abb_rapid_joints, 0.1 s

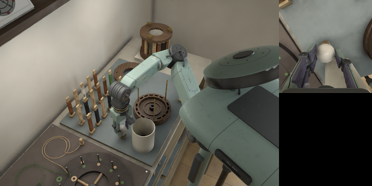R joints 26 110 -70 127 -62 92 -77, 477 239 942, 0 1 -100, 3 -100 -1, 43. Torso joints 601. Base. Camera -141 603 1916, 56 -42 -72, -60 -80 0
MoveAbsJ [26.2,110.5,-70.4,126.9,-62.0,92.1,-76.9], vmax, fine, tool0;
g_MoveTo 43.1;
Set_torso [600.8];
Set_base [0.0,0.0,0.0];

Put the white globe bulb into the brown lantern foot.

MoveAbsJ [26.2,110.6,-70.1,126.8,-61.8,92.3,-76.9], vmax, fine, tool0;
g_MoveTo 40.9;
Set_base [-0.1,-0.2,0.0];
